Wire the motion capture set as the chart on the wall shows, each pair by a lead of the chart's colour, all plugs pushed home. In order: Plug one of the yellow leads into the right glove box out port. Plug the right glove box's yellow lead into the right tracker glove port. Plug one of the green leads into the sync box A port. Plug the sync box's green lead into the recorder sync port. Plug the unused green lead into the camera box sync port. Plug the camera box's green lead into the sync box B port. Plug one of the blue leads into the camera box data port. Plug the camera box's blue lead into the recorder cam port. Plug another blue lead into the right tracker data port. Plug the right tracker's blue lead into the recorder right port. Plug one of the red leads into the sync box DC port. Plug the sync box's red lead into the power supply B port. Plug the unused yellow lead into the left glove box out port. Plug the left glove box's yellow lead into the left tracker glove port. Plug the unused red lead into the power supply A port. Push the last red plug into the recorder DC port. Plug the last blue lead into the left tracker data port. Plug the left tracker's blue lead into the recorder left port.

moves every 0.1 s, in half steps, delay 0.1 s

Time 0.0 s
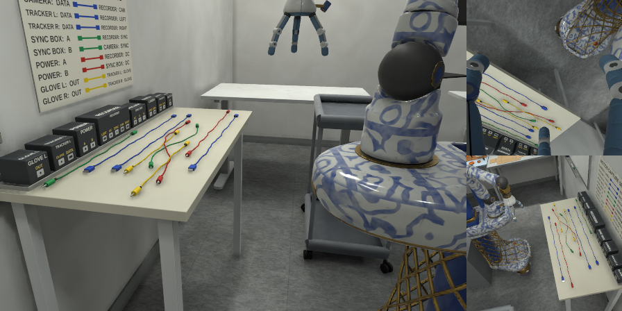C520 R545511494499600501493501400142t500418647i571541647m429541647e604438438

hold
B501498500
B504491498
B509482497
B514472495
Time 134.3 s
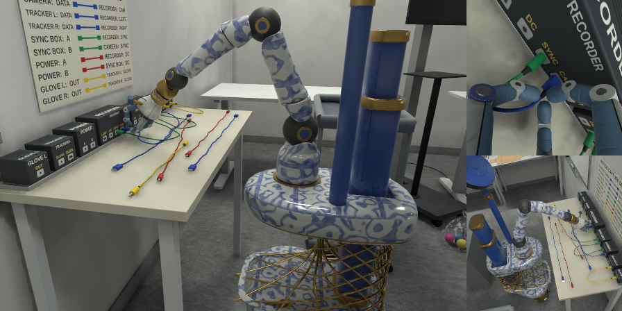C520 R411581530430571509482470594014t500484632i512507632m487508632e524495509

Rt500497500i502501500
hold
R504498498
R505492497t500499501
R514478497
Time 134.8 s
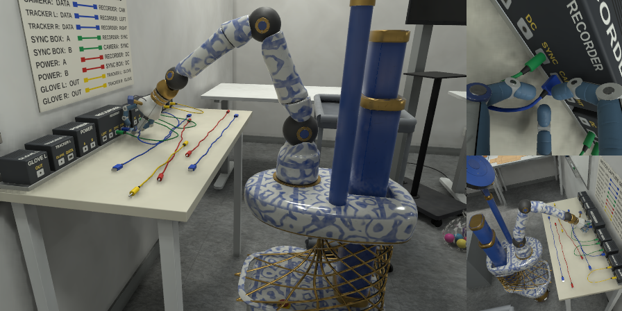C520 R412581530430571509482470594023t500480632i516509632m483509632e524495509

R526466497500504500500
R538462498499514498500t500501500
R545464503499526498500
R543476524501534497500
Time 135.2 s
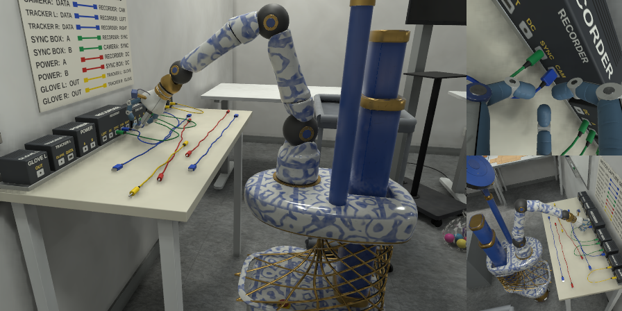C520 R416575529431571512486470594023t500479633i516509632m483510632e531492505

R536486544501538497500t500501500
R529496557500540496500e499504469
R527496563500542496500
R528498567502542495500
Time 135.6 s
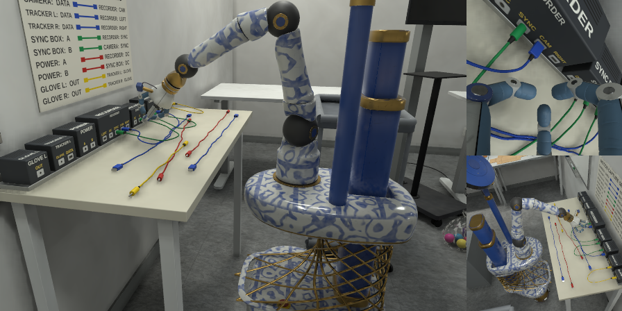C520 R424571537436572528508471595022t500481633i516509632m483509632e536492499

R527500565502540495500
R525502566500540496500
R524502569500540496500
R523502567500538496500
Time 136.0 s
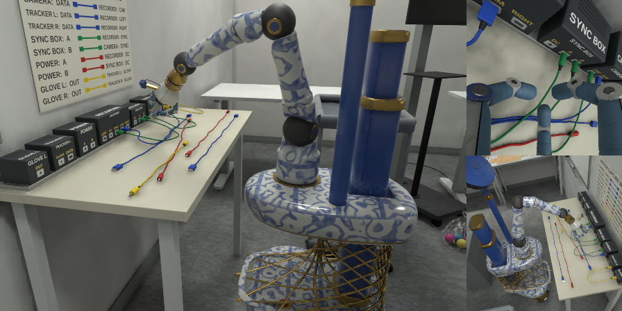C520 R430571551449574544534471589022t500481633i516509632m483509632e531494492

R523502567498538496500
R523502567498540496500
R523502567498540496500
R523504567498538496500
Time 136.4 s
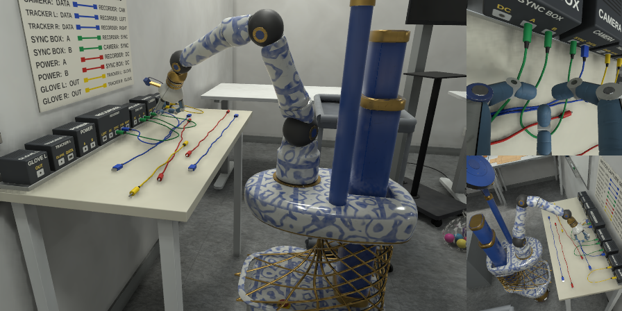C520 R436572567467576555559471575022t500481633i516509632m483509632e520499489

R523504567498538496500
R523506567498538496500
R523506567498538496500
R523508567496538497500
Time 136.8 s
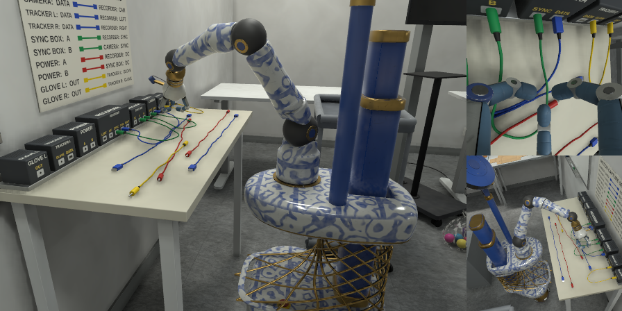C520 R441573580483578560575471559022t500481633i516509632m483509632e511504490

R524510564497538499500
R525516562497538499500
R525520559497536499500
R519520547497528499500
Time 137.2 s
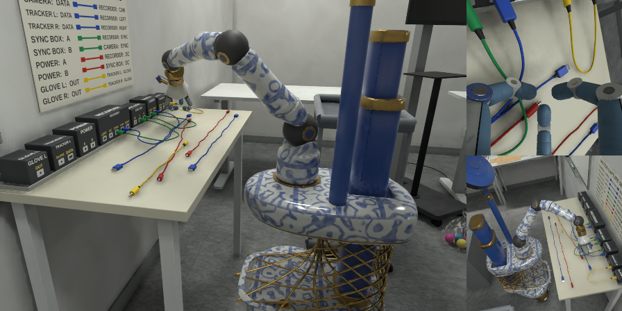C520 R446575594501580560588471537022t500481633i516509632m483509632e500511496

R516516533500520500500
R508510514500510500500
R503504505
hold
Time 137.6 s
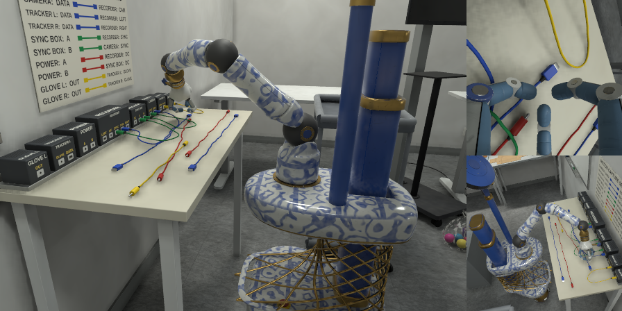C520 R450579601510581558593471524022t500481633i516509632m483509632e494516501

hold
R502506512500498500500
R505516525500496500500
R504524532500496500500
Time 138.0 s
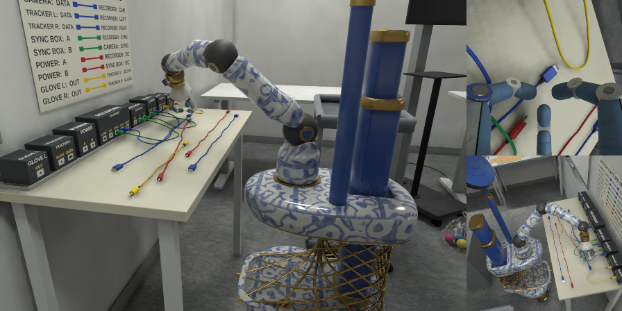C520 R450581604510581558592471525022t500481633i516509632m483509632e493517503

R503528530501496502500
R503528521
R502522512500498500500
R502512504
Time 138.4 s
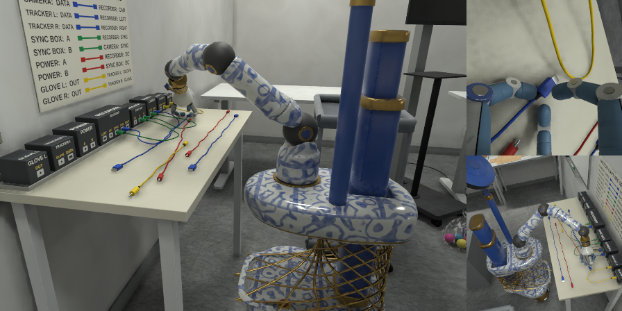C520 R451586608508581558592471526022t500481633i516509632m483509632e491519506

hold
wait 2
Rt500503500i498499500m502499500
R500502500t500505500i496498500m504498500
Ri496498500
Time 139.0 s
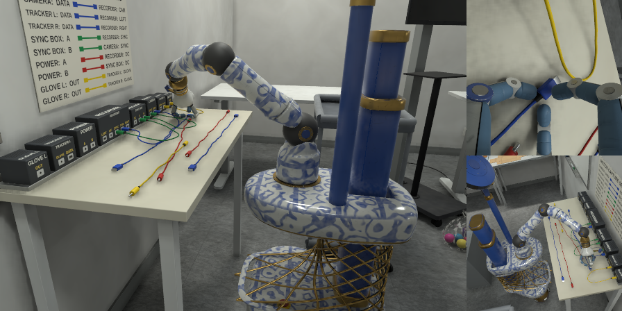C520 R451587608508581558592471527020t500482633i516509632m484509632e491519506

R500504500t500504500i496498500m504498500
Rt500504500i496498500m504498500
R498504501t500504500i496498500m504498500
Rt500504500i496498500m504497500
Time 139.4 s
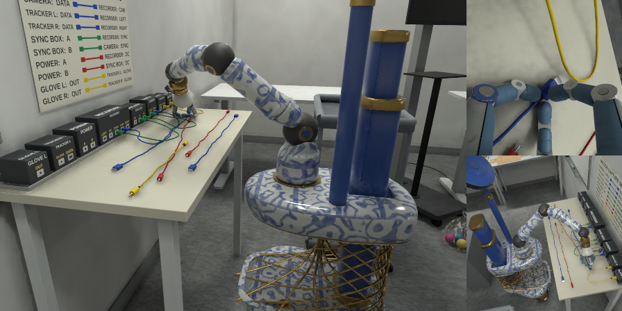C520 R451587608508581558592471527011t500487633i512507633m488508632e491519506

Rt500505500i496497500m499499500
Rt500505500i496497500
Rt500501498i498499498m502498498
R503494501t500502496i496497496m505496496
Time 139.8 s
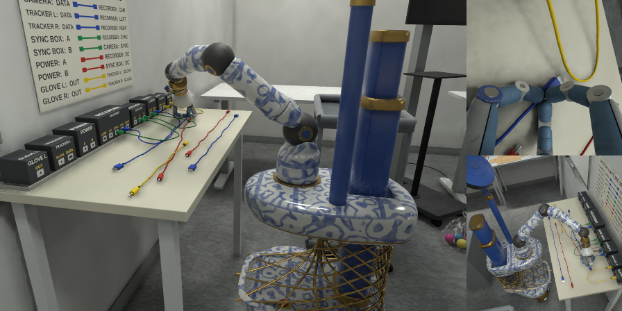C520 R451587608508581558592471527005t500491634i509505633m490507632e491519506

R503488501t500502496m506496497
R500478500t500504497i496497497m506496497
R500474500i496498498m506496497
R500468500t500505497m506496496
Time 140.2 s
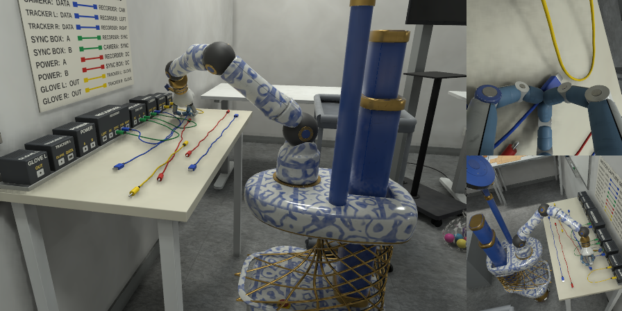C520 R451585608508581558592471527002t500490632i506503630m491506632e492518506

R500464500
R500474500t500505497
hold
hold
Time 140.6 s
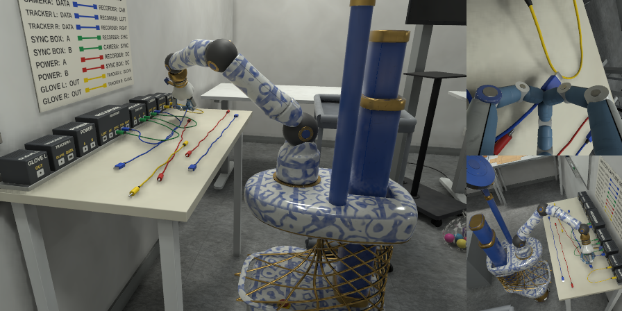C520 R451579608508581558592471527001t500491632i506503630m492506632e493516507

hold
R498496501500492500500
R496492502503482501500
R495488503503470501500
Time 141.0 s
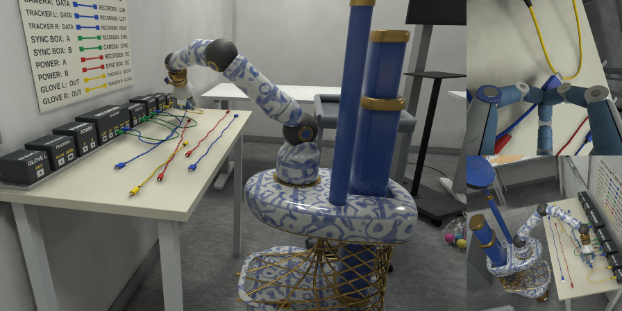C520 R450579608507581559591471529001t500491632i506503630m492506632e494516507

R493486504501464502500
R494486506501460502500t500505497i496498497m506495495
R494490506501460502500t500506496i495497496m507494494
R493494504502460504500t500507496i494497496m508494494
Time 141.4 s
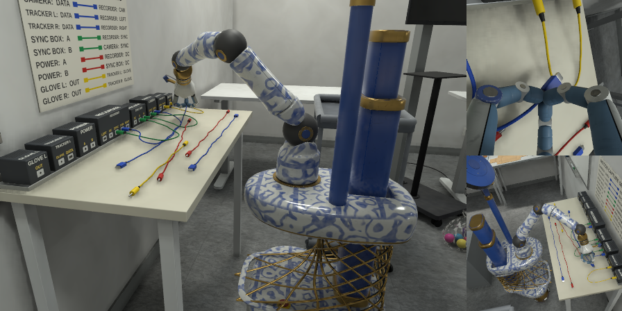C520 R448576609490580560580471552001t500491632i506503630m492506632e503507509

R491496505502460504500m509494493
R493496504501460502500i494496496
R493498504499460503500t500507495
R493498504499458503500m509493493
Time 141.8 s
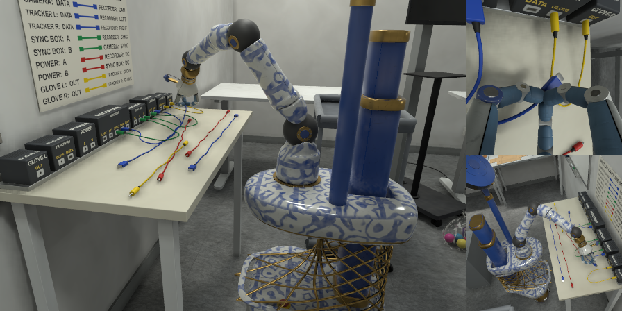C520 R447575610475579556566471570001t500491633i505504630m492506633e511502513

R491498505500458504500
R491498505500460504500
R493500504500460504500
R492500502499458503500
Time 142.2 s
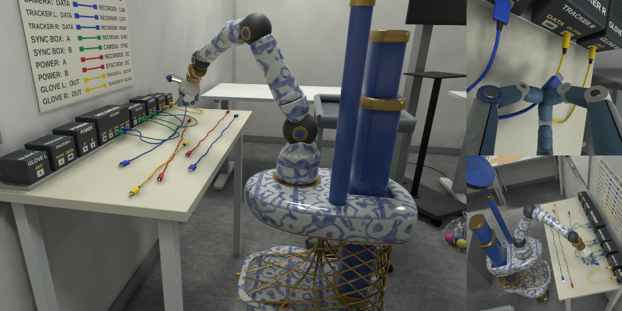C520 R444575611458578547544472586001t500491633i505503631m492506633e520498522

R491502505499458503500
R491504505499458503500
R491508505499460503500
R489512506497460504500
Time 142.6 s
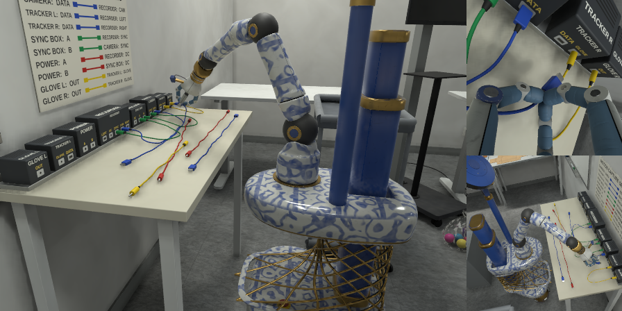C520 R442576611445577531514472595001t500491633i505503631m492506633e526498534

R489516506497462504500
R491514505499468503500
R494510501499476503500
R496506502t500506496i495497497m508494494
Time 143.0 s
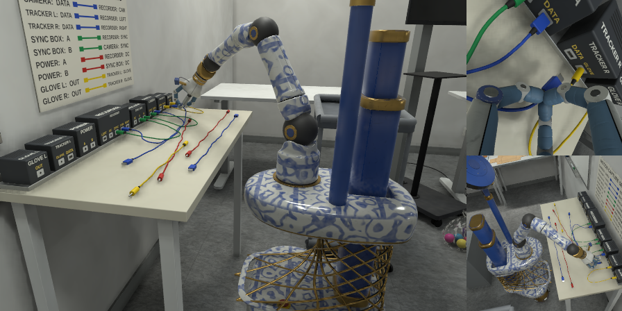C520 R440578612438576518493472596001t500491633i505503631m492506633e526501540

R498502501498496501500i496497498m506495495
hold
Ri496497497
R498500501m507495495
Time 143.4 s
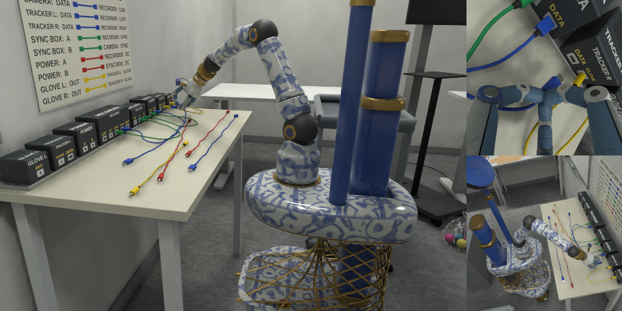C520 R440579612437576514488473595001t500491633i505503631m492506633e526502542

R489504504499496503500
R477506508499490503500
R470508512497488504500
R467506511497490504500
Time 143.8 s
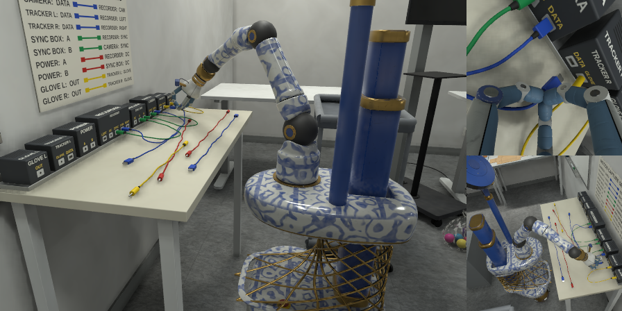C520 R437579613435575511485473595001t500491633i505503631m492506633e525503545

R471506509499494503500
R477506508501496502500
R481506508
R486504508
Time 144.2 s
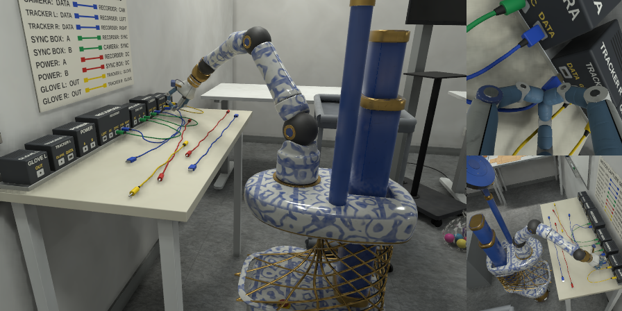C520 R431581615434574507481474595001t500491633i505503631m492506633e521508550

R489504506501500502500
R491504505
R490502503
R491500500
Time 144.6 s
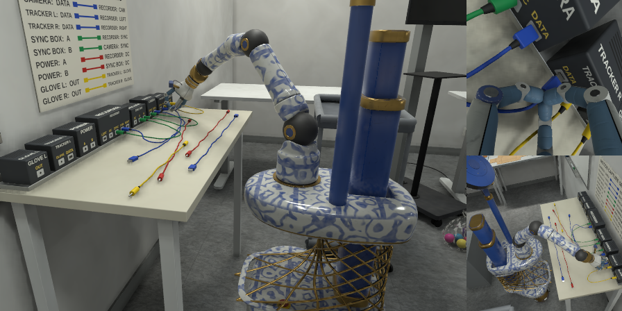C520 R428582616433574507481473594001t500491633i505503631m492506633e519510551

R491498500499500503500i495497497m508494494
R489498501501500506500t500507495i494496496m509494493
R488498500501500506500t500508495i493496495m510494492
R487498501501500506500
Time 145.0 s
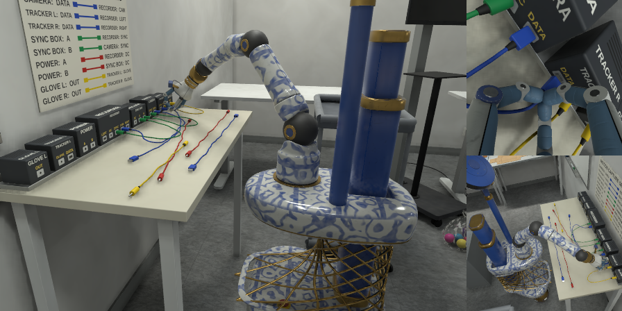C520 R428582616432573507481473594001t500491633i505503631m491505633e520510551

R484500500
R484500500
R484500500
R487500501
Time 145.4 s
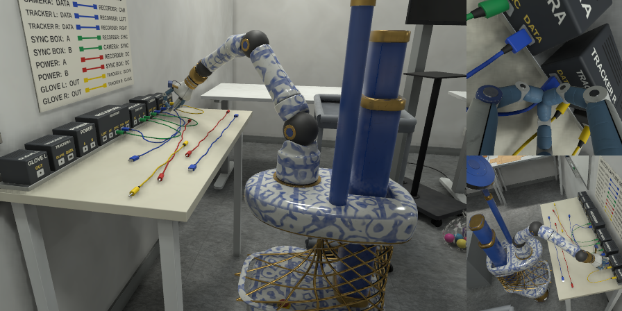C520 R426581616430571508482472594001t500491633i505503631m491505633e520510552

R487500501
hold
R493500499
R499500498
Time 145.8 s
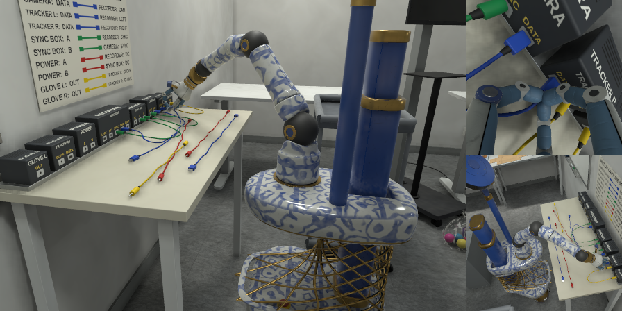C520 R426581616430571508482472594001t500490633i505503630m491505633e519510552

R505500497
R510502497
Rt500507495i495496496m509494493
R506500499t500507495i493495495m509493492
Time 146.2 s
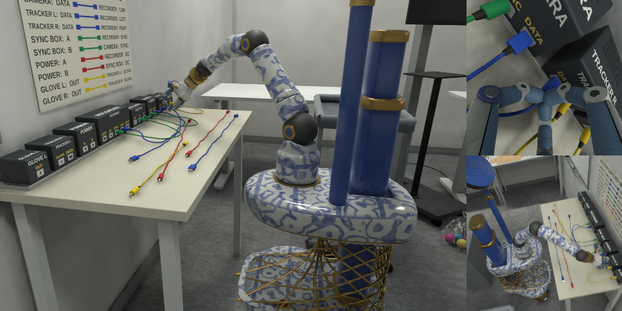C520 R427582616430571508482472594001t500492633i505504631m492506633e520510551

Rt500508495m510492492
hold
Rm509493492
Rt500503496i497498497m505495494
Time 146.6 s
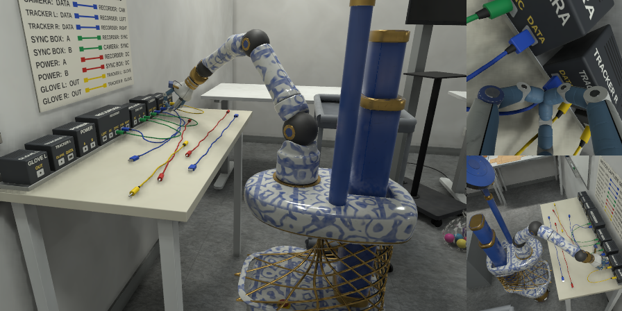C520 R427582615430571508482472594000t500492634i505504631m492507634e521509551

Rt500495499i505502500m497499497
Rt500489501i511505501m492503499
Rt500489501i511506502m491504500
Rt500492500m491505502
Rt500497499m493504501
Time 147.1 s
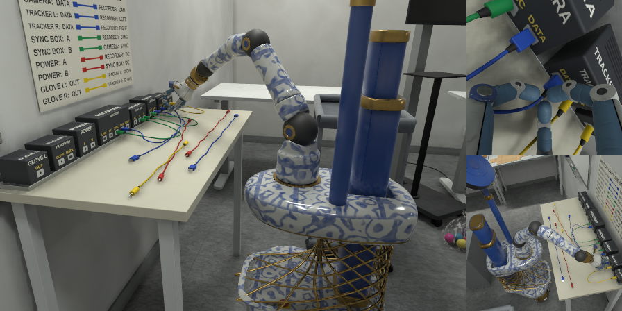C520 R428582615430571508482472594018t500482634i514508632m486508632e521509551

Rt500500499m494503501
hold
R503496501
R504492500m498500501
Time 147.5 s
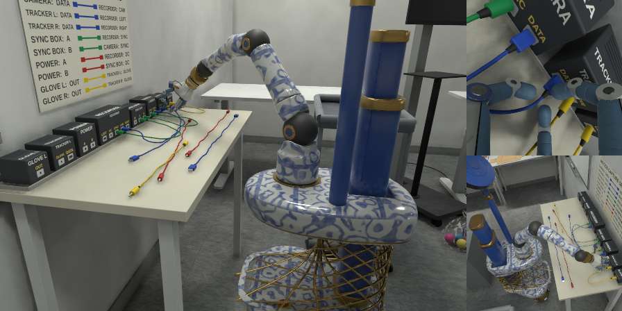C520 R427582615430571508482472594023t500481633i517509633m482511632e521509551

R515478499
R525464495500498500500
R537458484500486500500m501500500
R539464472500474500500m502499500
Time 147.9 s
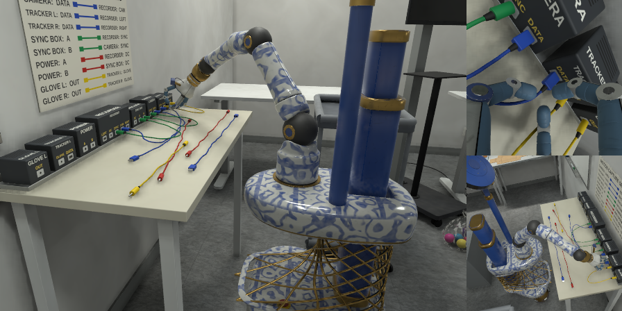C520 R430577615430571507482472594024t500481633i517510633m480511633e523507550

R530474442499468498500m503499500
R515484412501464497500
R504492395503464496500
R500496393502466495500
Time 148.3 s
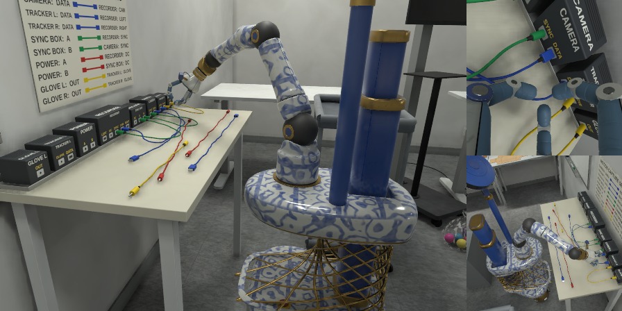C520 R436572604430571494463471588023t500481633i517510633m483510633e529502546

R497498390500466496500
R495500391500466496500
R496500393502468495500
R495500391503468496500
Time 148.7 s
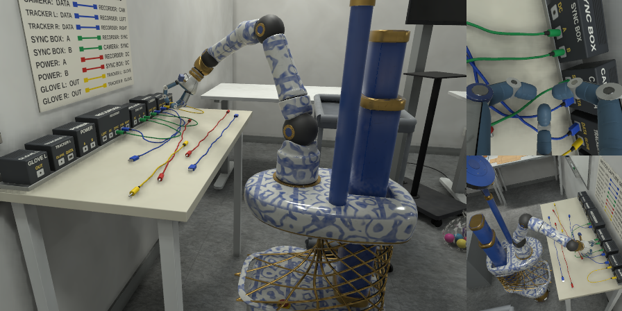C520 R436571581435573479443471577022t500481633i517510633m483510633e531498539

R495502391501468497500
R493502392501468497500
R492502395503470496500
R493502392503470496500
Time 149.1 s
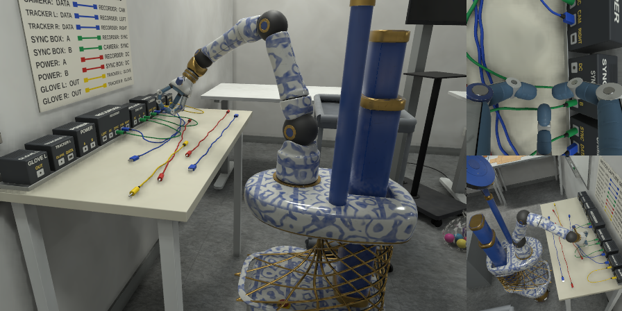C520 R436571558443575467427471562022t500481633i517510633m483510633e533495532

R494502394503470496500
R495502395504470498500
R493502396504470498500
R493502392502470499500
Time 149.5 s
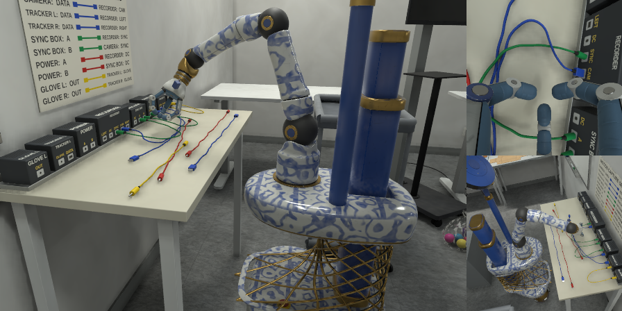C520 R435572536452577458415471544022t500481633i517510633m483510633e533494527

R492504395502470499500
R493504396504470498500
R492506395504470498500
R494508394504470500500
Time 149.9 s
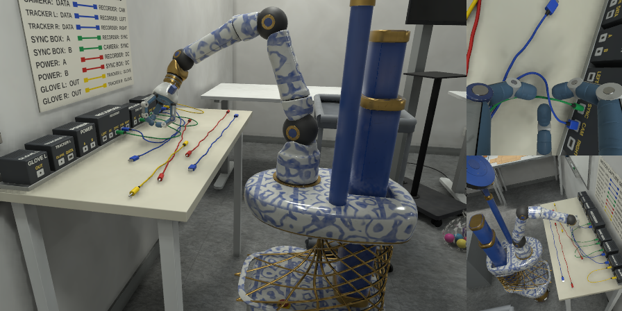C520 R434573513463579451407471524022t500481633i517510633m483510633e530494523

R496514397503470501500
R496520406502472499500
R497522428502478499500
R499520448501486502500
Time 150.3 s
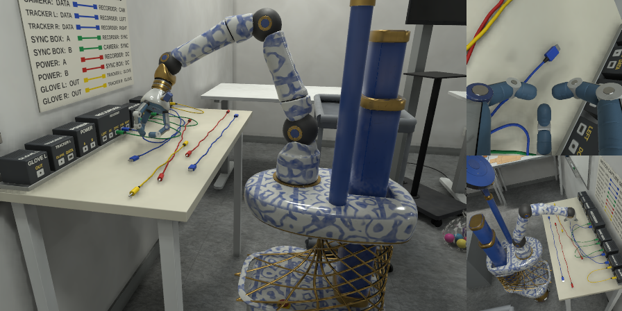C520 R433576489476580446404472501022t500481633i517510633m483510633e524496520

R500512475501492502500
hold
R500500500
hold
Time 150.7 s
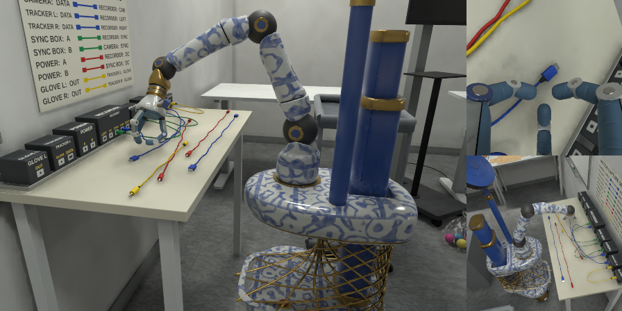C520 R433579485478581445404471496022t500481633i517510633m483510633e523496520

R499502498
R496508489
R492516477
R488524470499498498500
R486528471
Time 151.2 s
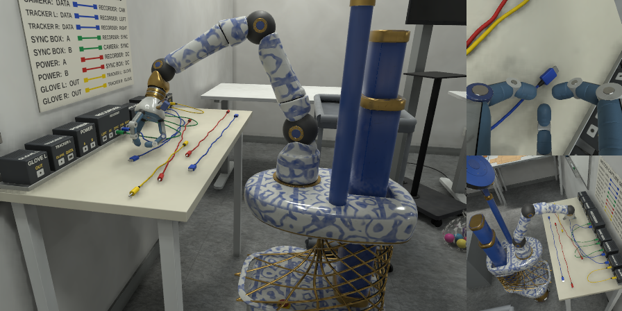C520 R432581481478581445404471496022t500481633i517510633m483510633e520498520

R491528480
R497522490e488508511
R500514496e494504510
hold
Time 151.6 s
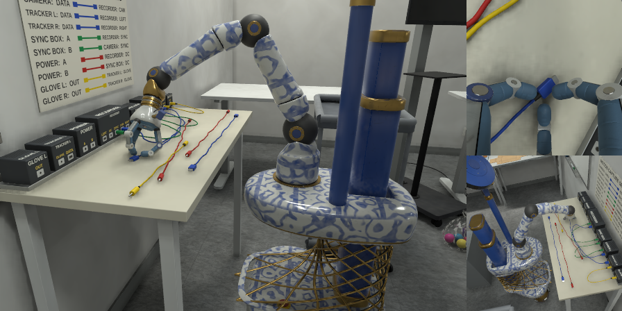C520 R430586478479581445404472495022t500481633i517510633m483510633e516499521

hold
hold
R500500500498500501500t500502500i497498500m503498500
R500502500t500505500i495497500m504497500
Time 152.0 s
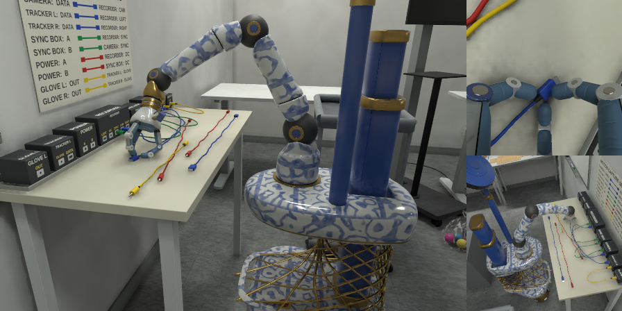C520 R430587478479581445404472495022t500481633i517510633m484510633e516499521

Rm505497500
R498504501t500504500i495497499m505497499
Rt500504500i495497500m504497500
R500504500t500499500i495497500m500499500
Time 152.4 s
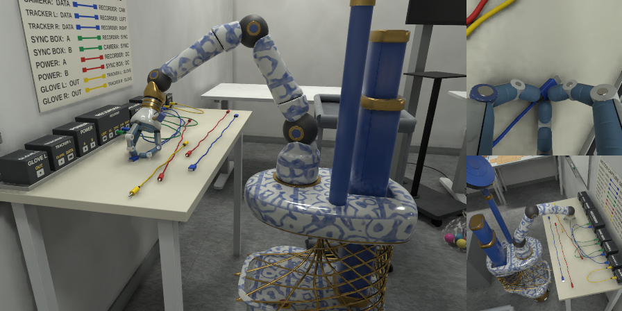C520 R430587478479580444404471495011t500486633i511506633m489507633e516499521

Ri496498500
R500504500i495497500
Rt500503499i497498497m503497498
R500504500t500505498i495497496m505496497
